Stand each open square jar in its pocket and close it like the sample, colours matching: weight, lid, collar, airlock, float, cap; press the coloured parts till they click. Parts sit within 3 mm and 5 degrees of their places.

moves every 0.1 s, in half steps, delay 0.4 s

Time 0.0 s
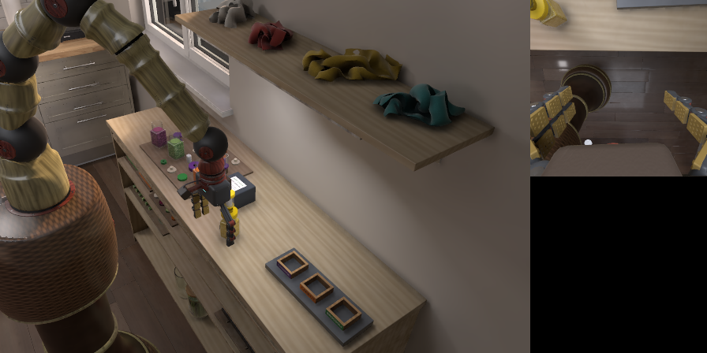C537 R472711468500600500561500421132e403563479

R496496501
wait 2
Re497508501
Re493514502
R497496501e489518503
Re489518503
Re486520504
R498494499e484522503
Re482524503
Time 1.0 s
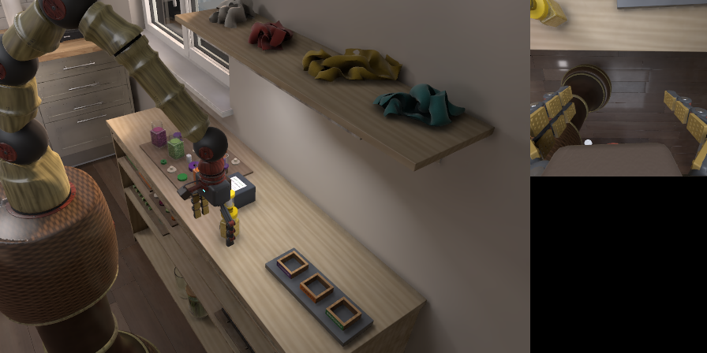C537 R472711468500600500561500421132e402564479

Re484526503
R496496501e484526503
R496496501e484524503
Re486524504
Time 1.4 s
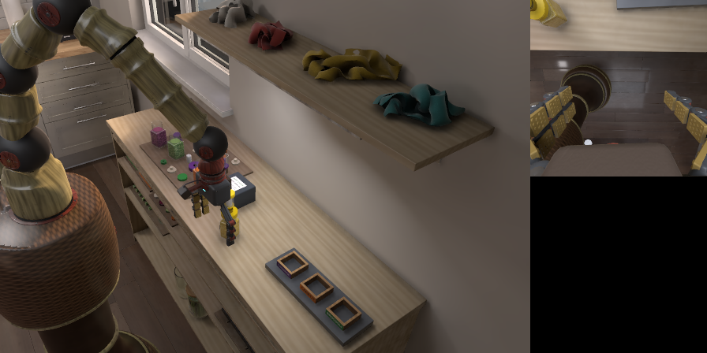C537 R472711468500600500561500421132e398568480

Re489524503
Re489524503
Re489524503
Re489524503
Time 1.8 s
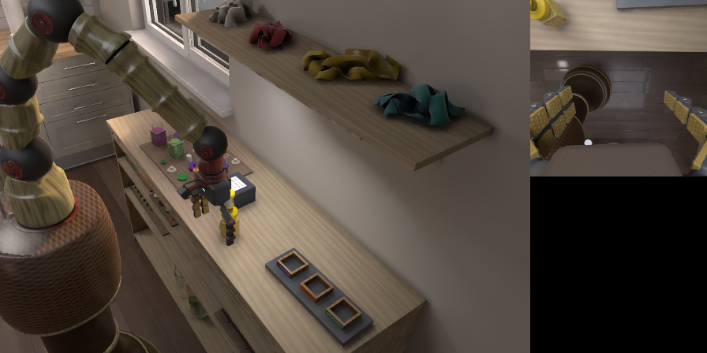C537 R472711468500600500561500421132e394572481

Re489524503
Re489526503
Re489526503
R496498501e489526503
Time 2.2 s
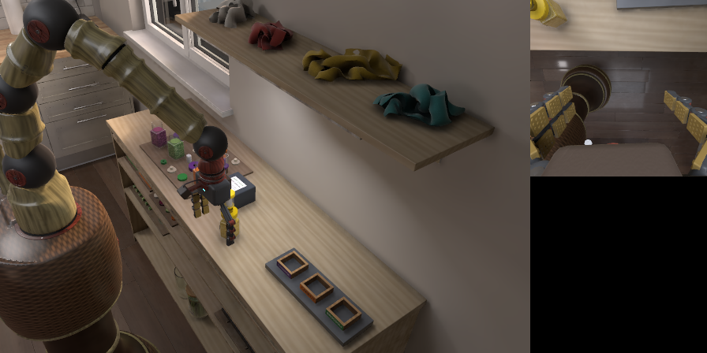C537 R472711468500600500561500421132e390577481

Re491526503
Re491526503
Re491526503
R497498501e491526503
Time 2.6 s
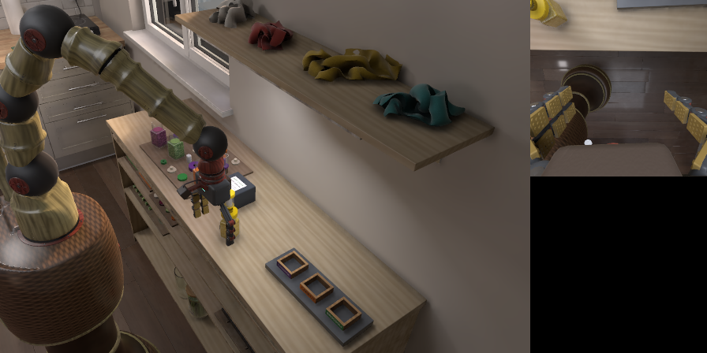C537 R472711468500600500561500421132e387581482

Re495520503
Re500512500
hold
hold
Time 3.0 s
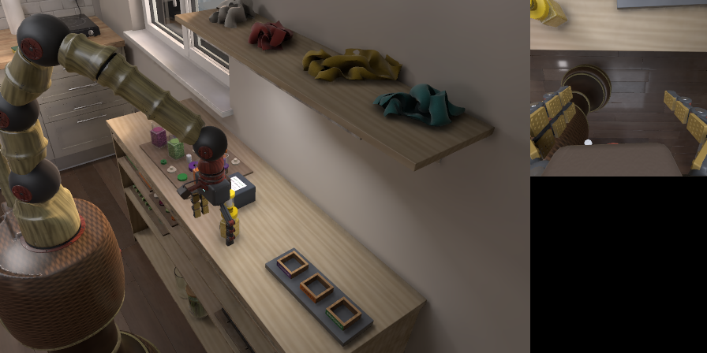C537 R472711468500600500561500421132e384586482

hold
B504498500
B513495500
B523490500
B530487500
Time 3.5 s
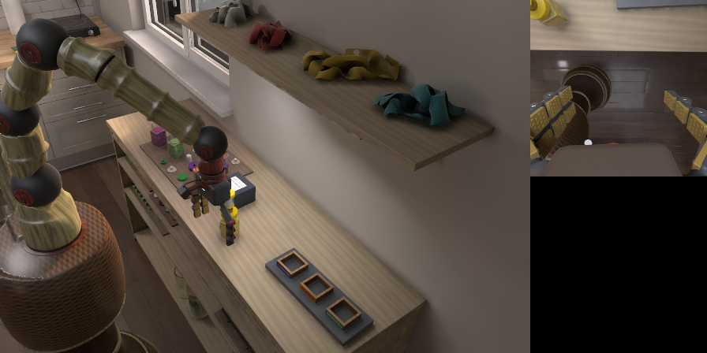C537 R472711468500600500561500421132e382589483

B533486500
B530488500
B522491500
B511495500
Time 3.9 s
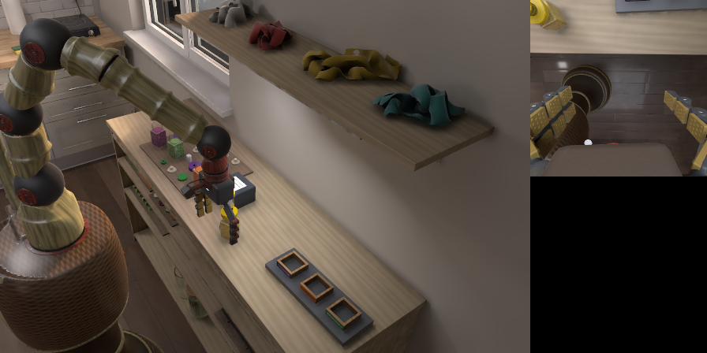C537 R476710469500600500561500421132e388589484

hold
hold
hold
hold
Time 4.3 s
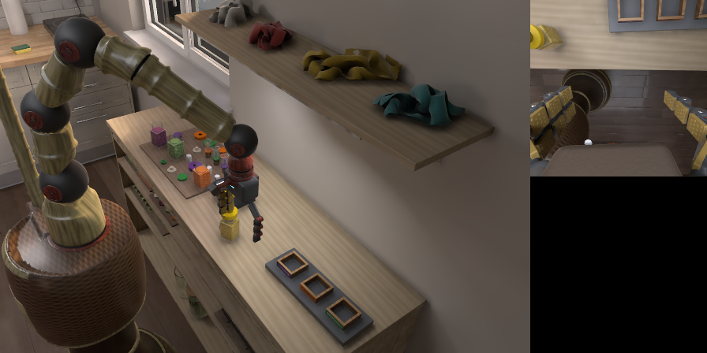C537 R490712473499600499561500421132e399589487

hold
hold
hold
hold
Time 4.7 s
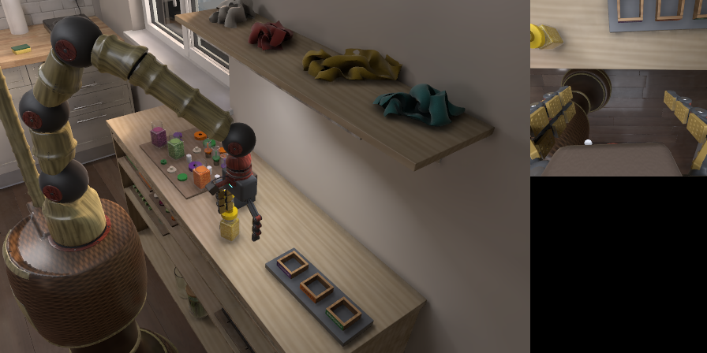C537 R489710472500600500561500421132e400589487

R489498513500500500460
R486502531500500500460
R476504553500500500460
R467504569501498498500
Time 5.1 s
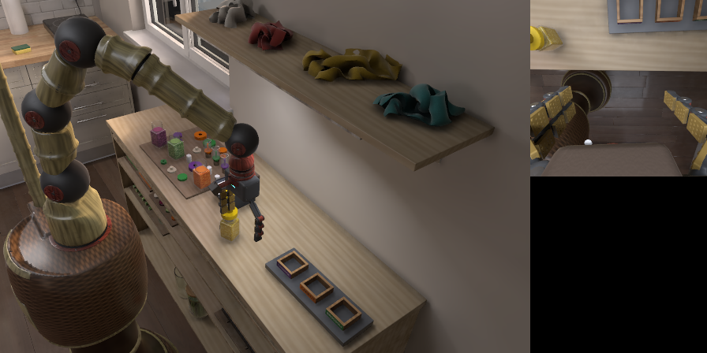C537 R490711472500600500561500421132e400589487

R457506587501498498460
R453506598503498499460
R451508604502498501463
R451510604
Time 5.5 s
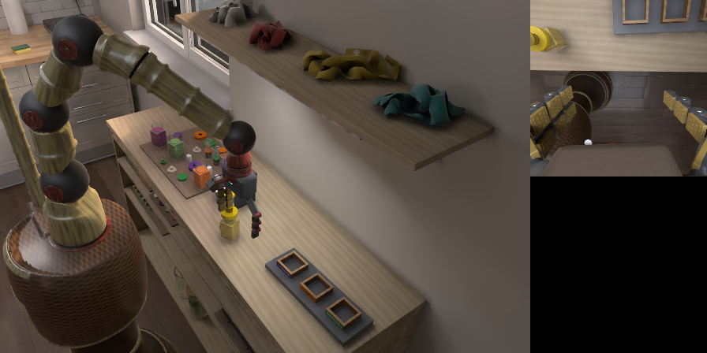C537 R488712478500600499561500421129e398588489

R451510604502496501500
R451508604
R451508604502496501500
R450510606
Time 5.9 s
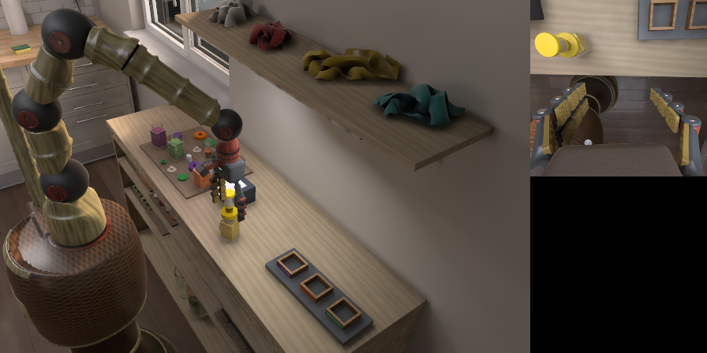C537 R479714497501600499562499422095e391586494

R450510606504496501500
R453508605504496501500
R452508602502496501500
R451510604502496501500
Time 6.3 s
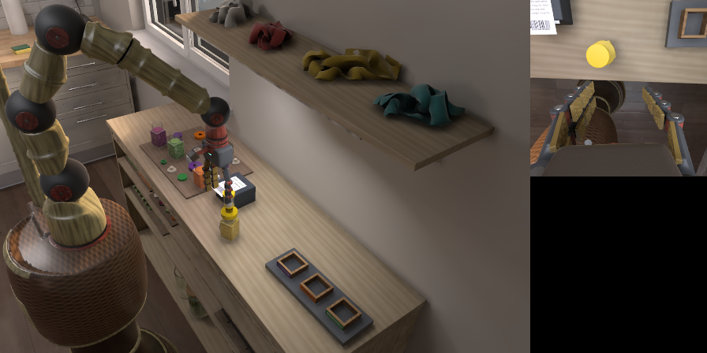C537 R469716518501600499564499423077e386586499

R451510604504496501500
R453510605504496501500
R453510605502496501500
R453510605501496503500
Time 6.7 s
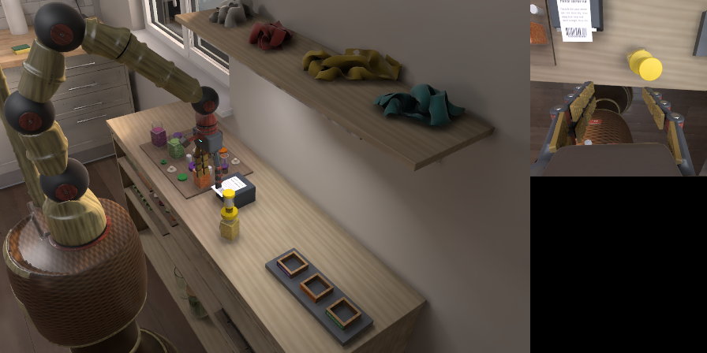C537 R460719539501600499566498425077e384586503

R453508604503496503500
R454508603504496501500
R454508603504496501500
R454508603502496501500
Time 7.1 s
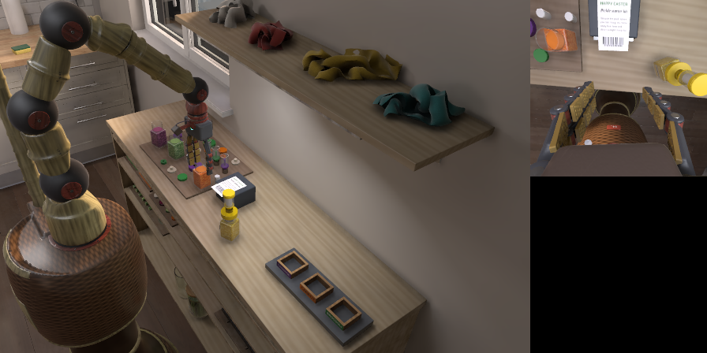C537 R450721560501600499568498426077e385587510

R454510603502496501500
R455510603504496501500
R455510603504496501500
R455508603
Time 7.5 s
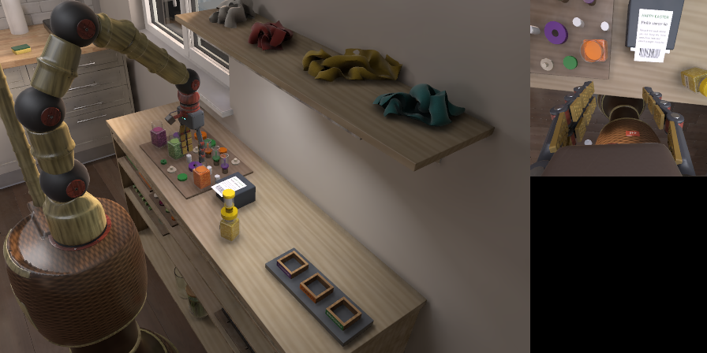C537 R441724582501600499570499428077e387589519

R453508605502496501500
R453508605
R454508603502496501500
R457508599
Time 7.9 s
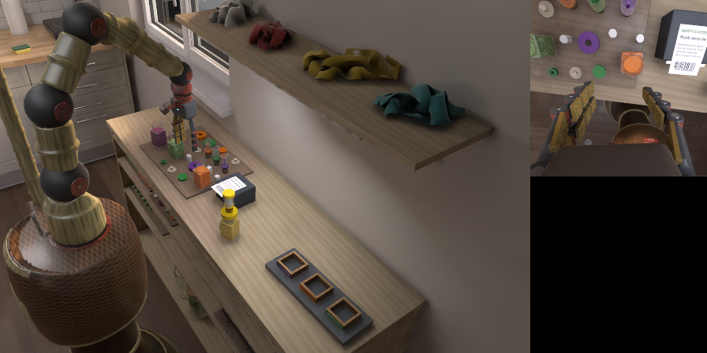C537 R432726603501600499572499430077e387593531

R460508590
R463506580504498501500
R469504570
R474502559
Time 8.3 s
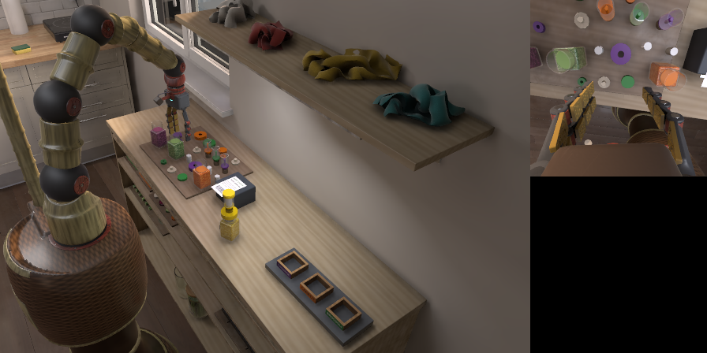C537 R422729624501600499573498432077e387599545

R478502548
R484500537
R488500523
R491498514
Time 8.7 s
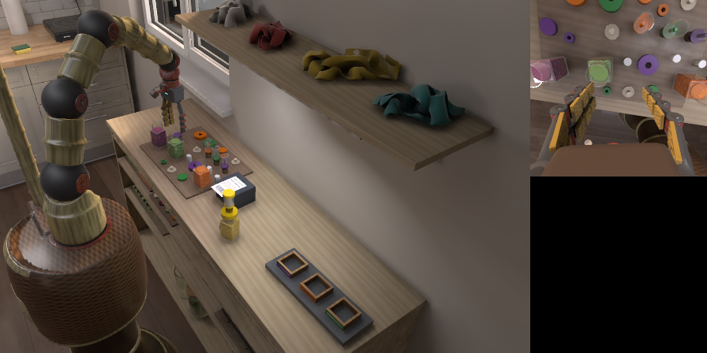C537 R414731642501600499574499433077e385605556

hold
R498496499
hold
hold
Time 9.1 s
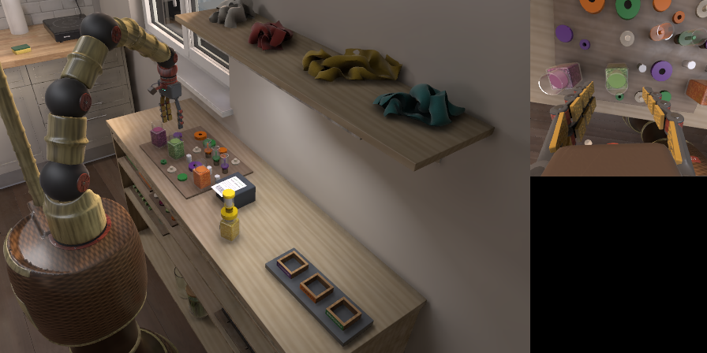C537 R411732650501600500574499433077e385609562

hold
hold
R500494494
R500492494
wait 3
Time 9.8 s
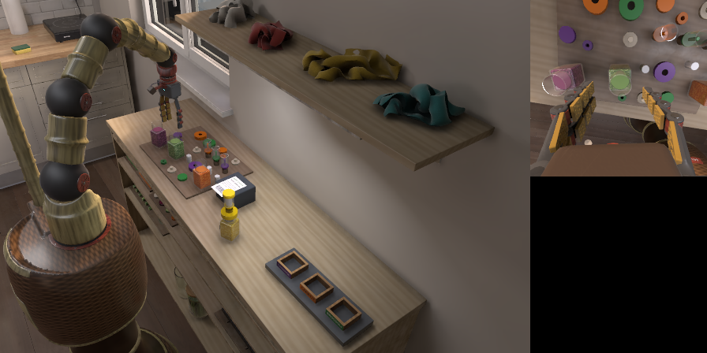C537 R410732651500600500574500433077e384610563

R500506494
R501516492
R501524492
R500522494
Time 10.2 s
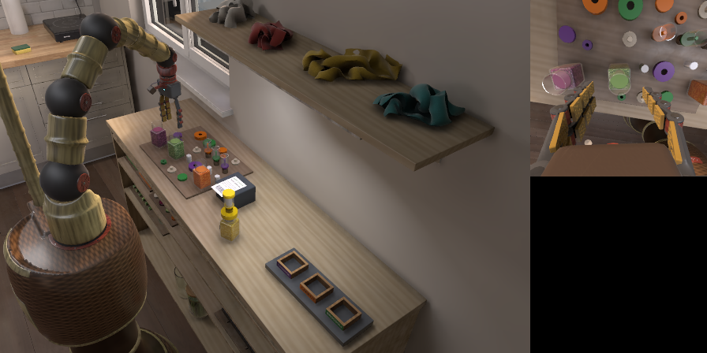C537 R410731651500600500574500433077e384609562

R499516496500500500500
R499510497
hold
hold
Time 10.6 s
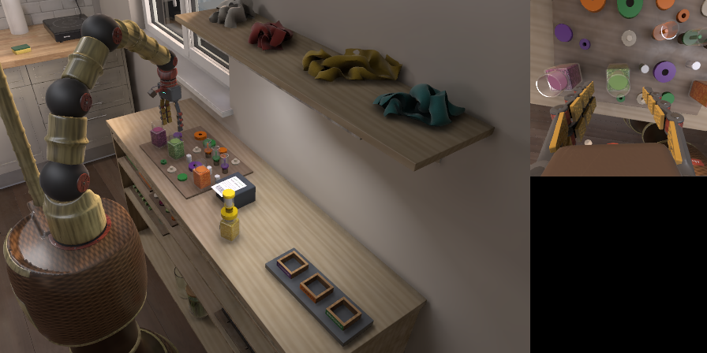C537 R410735650500600500574500433077e385610563

hold
R499510496
R501524496
R501544496
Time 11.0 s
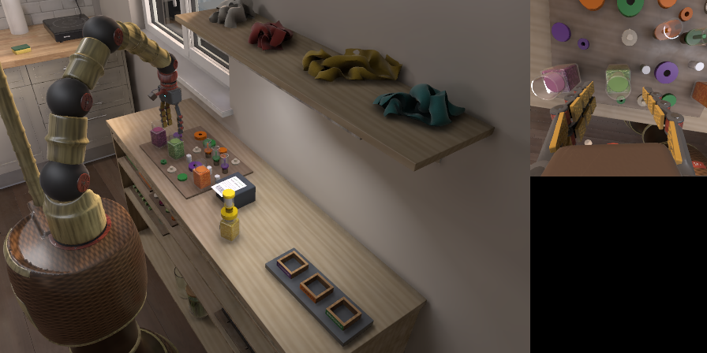C537 R410738650500600500574500433077e385612564

R501552498500498500500
R499556497
R499550497
R499540496
R499530496502500501464
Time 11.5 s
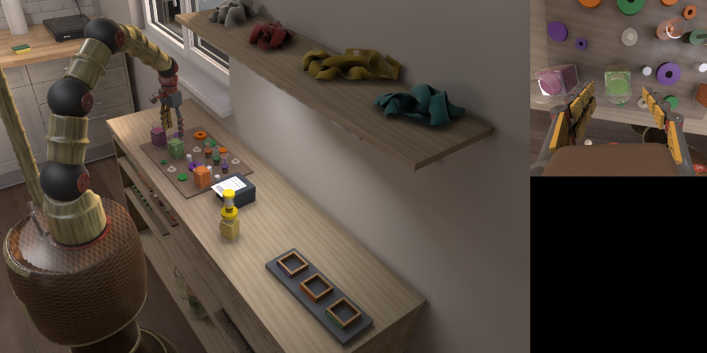C537 R410743650500600500574500433077e386614566

R499520496
R499512497
hold
hold
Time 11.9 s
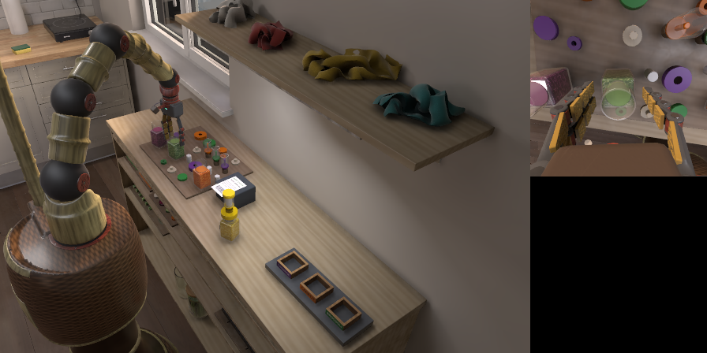C537 R410754650500600499575499433077e387619570

hold
R501496496
hold
hold
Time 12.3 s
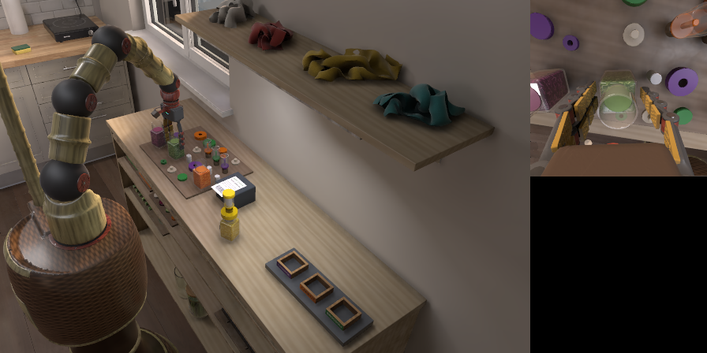C537 R410758650500600500574500433066e387621571

hold
R499480496
R501464496
R502438494
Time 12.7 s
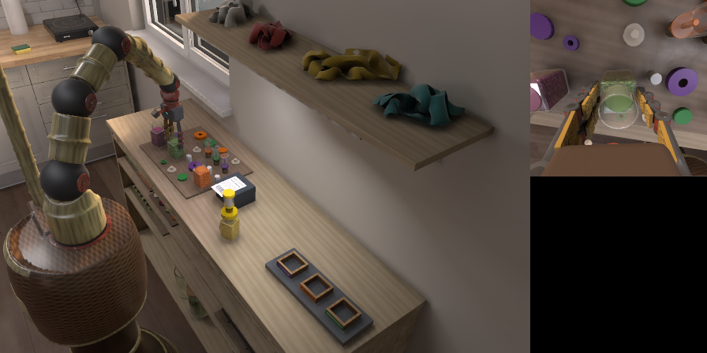C537 R410758650500600500575500433056e387621571

R504426489
R508422484500502500500
R513428481
R518436477
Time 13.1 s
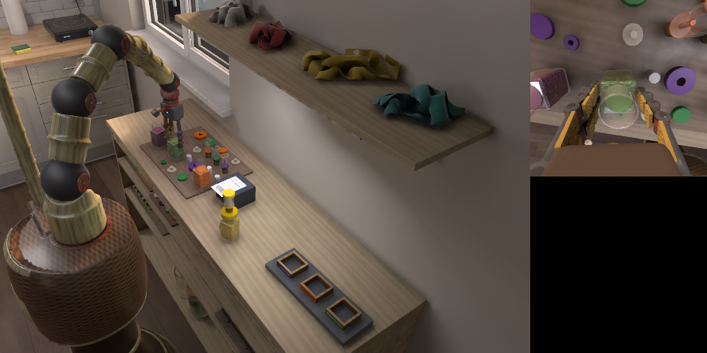C537 R410755650500600500575500433055e387619570

R522442471
R526448464
R529450457
R533458450498502499500
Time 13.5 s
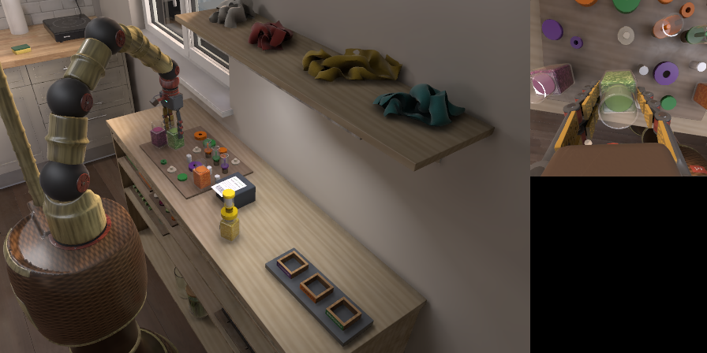C537 R412741647500600500574500433055e386612564

R539462445
R543472440
R547476435500502500500
R552482426
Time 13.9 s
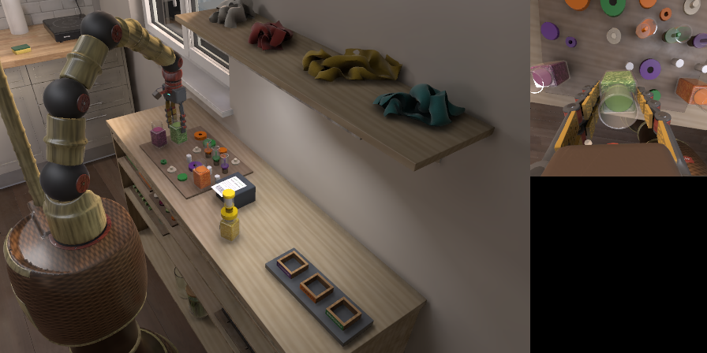C537 R417731641500600500574500433055e387606556

R557486422
R564490414500502500500
R568490409
R569490405499504497500
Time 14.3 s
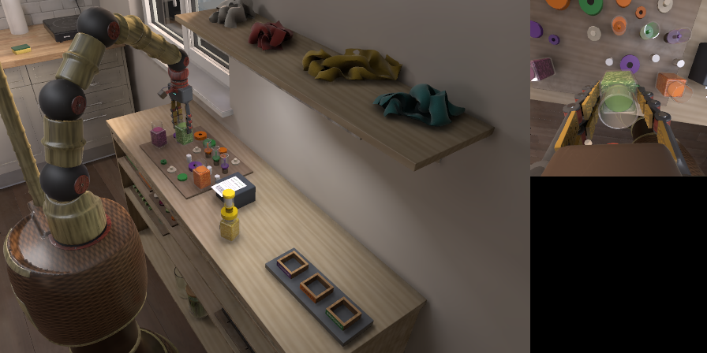C537 R426726630500600500573500432055e389601548

R569490405
R569490405
R569490405498502499500
R569490405498504499500
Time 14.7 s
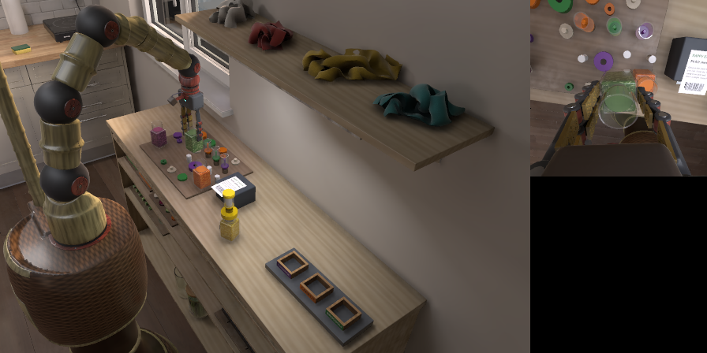C537 R438725613499600501572501431055e392597538

R570492403
R572490404500502500500
R572492404500504500500
R571492406
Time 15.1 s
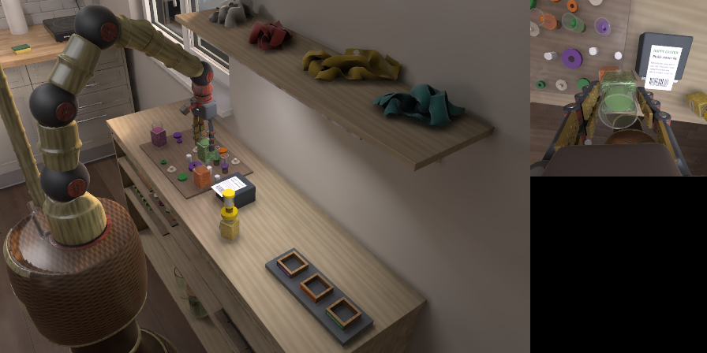C537 R453724595500600500571500430055e395594529

R569494405
R571494406499502497500
R571496406499504497500
R571498406
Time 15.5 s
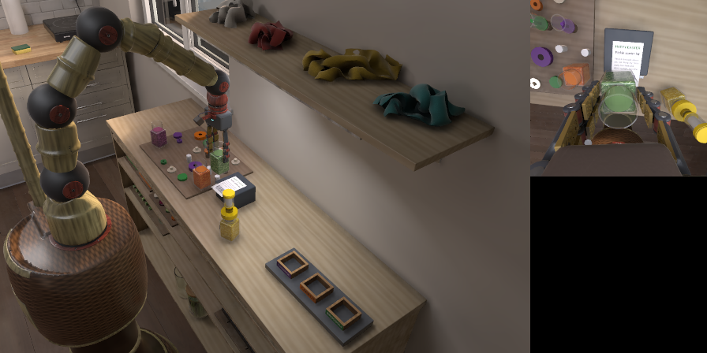C537 R467723576499600501569501428055e399593521

R572500404498504499500
R569502405
R571502406
R571504407499502497500
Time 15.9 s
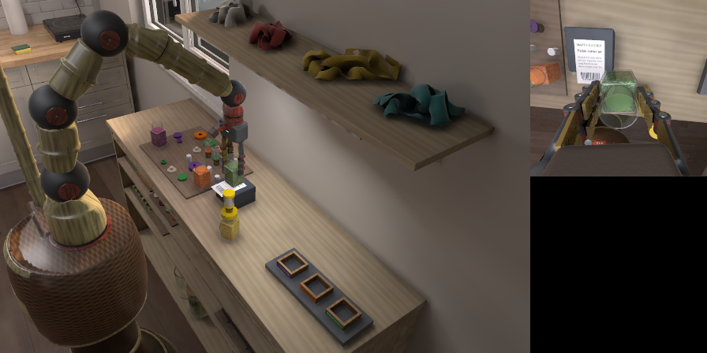C537 R481723557500600501568501427055e405594515

R571504406499504497500
R569508407
R569510407498504499500
R568510409
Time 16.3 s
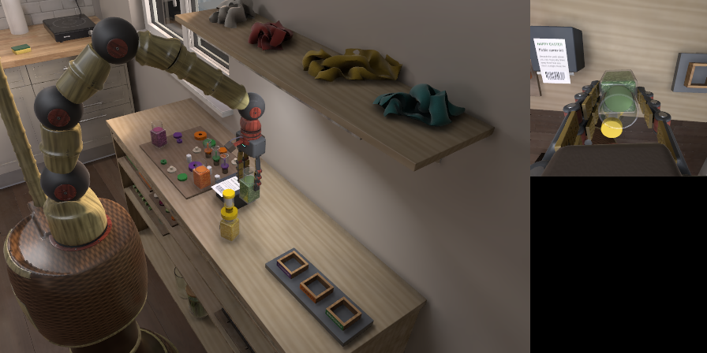C537 R495724538499600500567501425055e413596509

R568510409499502497500
R570510409499502497500
R568510409
R568510409499502497500
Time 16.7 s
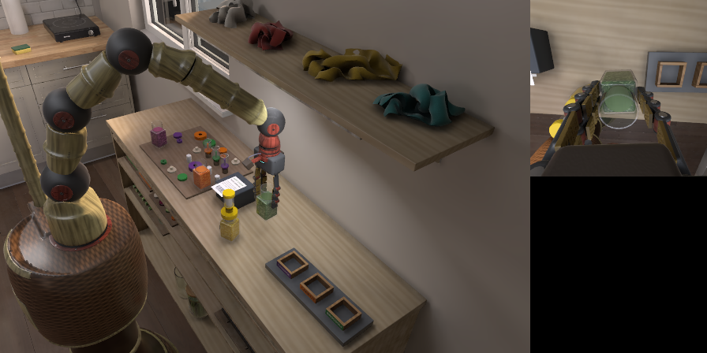C537 R510726519499600500565501424055e422600503

R568510409499502497500
R568510409499504497500
R568510409
R567510411
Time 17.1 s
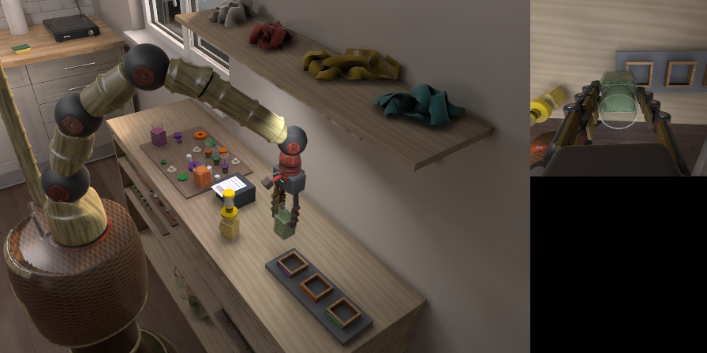C537 R524729500499600500564501423055e433607496

R567510411499502497500
R566512410
R563512411
R560510421
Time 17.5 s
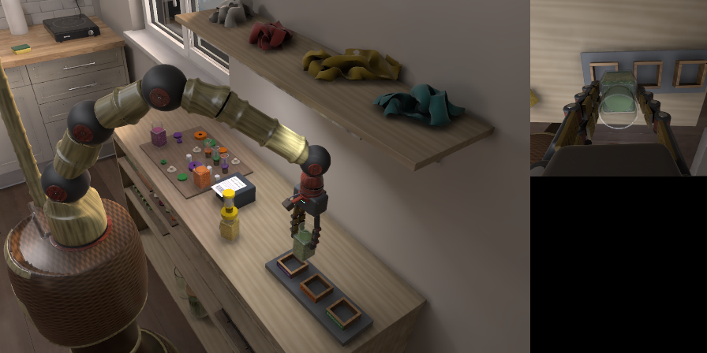C537 R538733481499600500562501422055e444616488

R553510429499502497500
R545508439
R536508449
R528508459
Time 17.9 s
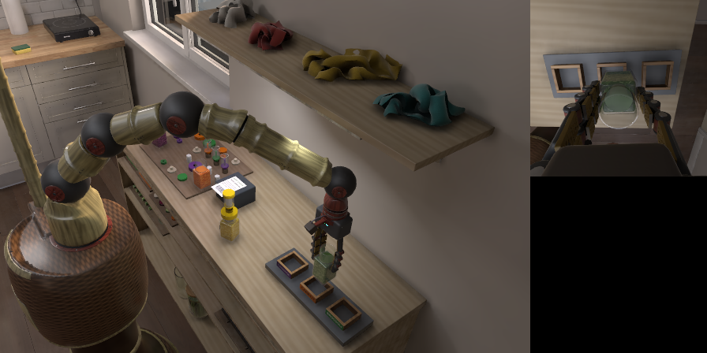C537 R552736463499600500561501421055e455629478

R521508469
R513506481
R506504489
hold
